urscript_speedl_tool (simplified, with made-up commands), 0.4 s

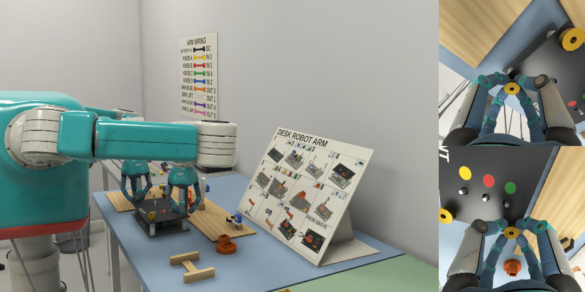R -101 390 1103, 0 100 0, 100 0 -5, 23, tips 0 -18 124, 17 0 124, 0 19 124, -18 0 124. L -257 393 1221, 1 100 0, 91 0 42, 16, tips 0 14 123, 14 0 123, 0 -15 123, -15 0 123. Base. Camera 450, 0 19 98, 100 1 0

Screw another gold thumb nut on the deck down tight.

right: speedl(in_tool([0.000, 0.001, 0.003, 0.00, 0.00, 1.01]), a=5)
right: rq_move(249)
right: set_thumb([0.000, 0.015, -0.012])
right: set_index([-0.034, 0.000, -0.018])
right: set_middle([0.000, -0.027, -0.017])
right: set_ring([0.027, 0.000, -0.017])
left: speedl(in_tool([-0.002, -0.002, 0.000, 0.01, 0.01, 1.02]), a=5)
left: rq_move(253)
left: set_thumb([0.000, 0.003, 0.003])
left: set_index([0.003, 0.000, 0.003])
left: set_middle([0.000, -0.003, 0.003])
left: set_ring([-0.003, 0.000, 0.003])
set_base([0.000, 0.000, 0.000])
